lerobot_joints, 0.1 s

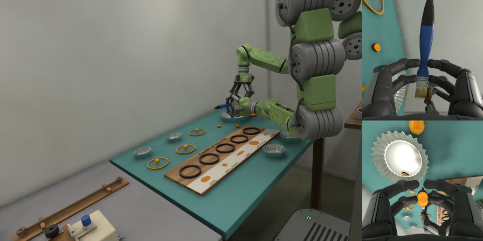R joints -11 -19 76 57 137 143 -35, 479 -68 125, 2 21 -98, -100 8 0, 7, tips 18 -13 128, 18 10 126, -18 17 130, -18 -18 130. L joints -42 -22 3 107 78 43 78, 496 27 124, 100 -9 -1, 1 -5 100, 10, tips 18 15 130, 18 -11 130, -18 -18 130, -18 19 130. Torso joints 694. Base. Camera -169 890 413, 75 -59 -30, -65 -74 -15
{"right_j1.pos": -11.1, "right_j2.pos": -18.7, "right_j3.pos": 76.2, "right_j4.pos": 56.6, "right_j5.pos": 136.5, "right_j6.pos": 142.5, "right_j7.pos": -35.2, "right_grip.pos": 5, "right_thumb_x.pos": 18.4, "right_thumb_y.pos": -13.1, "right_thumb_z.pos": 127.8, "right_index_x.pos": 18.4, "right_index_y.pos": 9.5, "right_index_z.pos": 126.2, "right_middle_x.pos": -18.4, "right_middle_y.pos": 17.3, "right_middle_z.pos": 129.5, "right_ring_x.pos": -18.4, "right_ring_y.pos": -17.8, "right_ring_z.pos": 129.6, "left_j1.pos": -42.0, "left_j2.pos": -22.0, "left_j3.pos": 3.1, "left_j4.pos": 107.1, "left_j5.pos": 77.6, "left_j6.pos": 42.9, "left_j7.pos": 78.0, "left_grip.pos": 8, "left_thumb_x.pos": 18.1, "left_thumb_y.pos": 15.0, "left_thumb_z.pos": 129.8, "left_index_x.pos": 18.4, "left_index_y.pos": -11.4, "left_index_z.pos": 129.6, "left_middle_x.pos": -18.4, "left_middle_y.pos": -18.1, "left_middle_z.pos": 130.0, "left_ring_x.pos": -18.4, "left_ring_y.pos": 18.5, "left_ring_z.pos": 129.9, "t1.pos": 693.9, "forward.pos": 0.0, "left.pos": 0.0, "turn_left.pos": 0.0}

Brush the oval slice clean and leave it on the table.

{"right_j1.pos": -11.1, "right_j2.pos": -18.6, "right_j3.pos": 76.1, "right_j4.pos": 56.5, "right_j5.pos": 136.6, "right_j6.pos": 142.5, "right_j7.pos": -35.2, "right_grip.pos": 5, "right_thumb_x.pos": 18.4, "right_thumb_y.pos": -13.1, "right_thumb_z.pos": 127.8, "right_index_x.pos": 18.4, "right_index_y.pos": 9.4, "right_index_z.pos": 126.1, "right_middle_x.pos": -18.4, "right_middle_y.pos": 8.6, "right_middle_z.pos": 126.2, "right_ring_x.pos": -18.4, "right_ring_y.pos": -9.1, "right_ring_z.pos": 126.1, "left_j1.pos": -39.8, "left_j2.pos": -23.2, "left_j3.pos": 3.4, "left_j4.pos": 108.3, "left_j5.pos": 78.7, "left_j6.pos": 40.3, "left_j7.pos": 78.4, "left_grip.pos": 0, "left_thumb_x.pos": 18.4, "left_thumb_y.pos": 10.2, "left_thumb_z.pos": 127.2, "left_index_x.pos": 14.4, "left_index_y.pos": -1.3, "left_index_z.pos": 123.7, "left_middle_x.pos": -22.4, "left_middle_y.pos": -9.1, "left_middle_z.pos": 126.0, "left_ring_x.pos": -22.4, "left_ring_y.pos": 8.9, "left_ring_z.pos": 125.8, "t1.pos": 693.9, "forward.pos": 0.0, "left.pos": 0.2, "turn_left.pos": 0.0}
